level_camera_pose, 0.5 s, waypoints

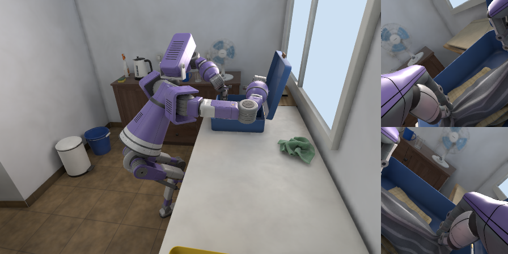R 366 602 1366, 2 99 16, 12 -16 98, 0, tips 13 41 125, 21 51 125, 4 51 126, -12 47 122. L 193 601 1408, 5 99 13, -39 14 -91, 0, tips 13 -43 123, 22 -48 125, 2 -50 125, -13 -47 122. Base. Camera 690, -4 49 87, 100 7 0
R592651591502599516512484598000t500500500i500500500m500500500r500500500 L548650602505599513461514409000t500500500i500500500m500500500r500500500 B500500500

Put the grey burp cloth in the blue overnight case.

R593658598502599516512484598000t507538480i498479489m501488494 L550657609505599513461514409000t507468482i496521488m503509495
